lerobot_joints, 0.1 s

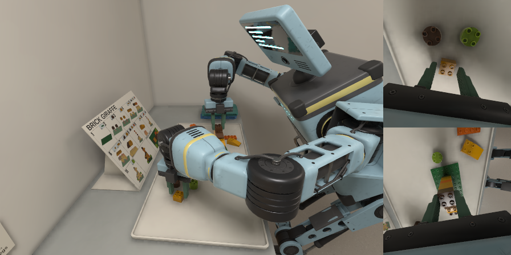R joints 146 19 -96 105 -69 86 -17, 441 -29 145, 0 0 -100, -98 -19 0, 30. L joints 128 44 -97 91 94 -86 -59, 570 258 36, 0 -1 -100, -96 27 0, 44. Torso joints 312. Base. Camera 441 766 531, 13 -89 -44, -99 -12 -5
{"right_j1.pos": 145.5, "right_j2.pos": 19.1, "right_j3.pos": -96.3, "right_j4.pos": 105.0, "right_j5.pos": -69.4, "right_j6.pos": 85.7, "right_j7.pos": -17.2, "right_grip.pos": 28, "left_j1.pos": 128.0, "left_j2.pos": 44.0, "left_j3.pos": -97.1, "left_j4.pos": 91.0, "left_j5.pos": 93.8, "left_j6.pos": -86.0, "left_j7.pos": -59.2, "left_grip.pos": 40, "t1.pos": 311.7, "forward.pos": 0.0, "left.pos": 0.0, "turn_left.pos": 0.0}

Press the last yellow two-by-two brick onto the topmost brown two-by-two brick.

{"right_j1.pos": 145.4, "right_j2.pos": 19.3, "right_j3.pos": -96.3, "right_j4.pos": 105.2, "right_j5.pos": -69.6, "right_j6.pos": 85.3, "right_j7.pos": -17.2, "right_grip.pos": 19, "left_j1.pos": 126.7, "left_j2.pos": 43.9, "left_j3.pos": -97.3, "left_j4.pos": 90.9, "left_j5.pos": 92.9, "left_j6.pos": -84.9, "left_j7.pos": -59.7, "left_grip.pos": 40, "t1.pos": 311.8, "forward.pos": -0.1, "left.pos": -0.1, "turn_left.pos": 0.0}
